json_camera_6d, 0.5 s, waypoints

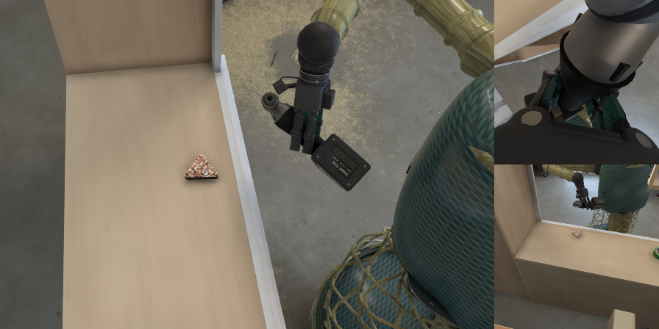R 134 -58 1241, -6 84 54, 37 -48 79, 44. Camera 1846, 5 -58 -81
{"arm": {"position": [0.134, -0.058, 1.241], "rotation": [-0.926, -0.247, 0.284, 0.372, -0.483, 0.793], "gripper": 0.044}}

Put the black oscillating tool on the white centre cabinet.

{"arm": {"position": [0.017, -0.056, 1.190], "rotation": [-0.726, -0.592, 0.350, 0.557, -0.208, 0.804], "gripper": 0.034}}
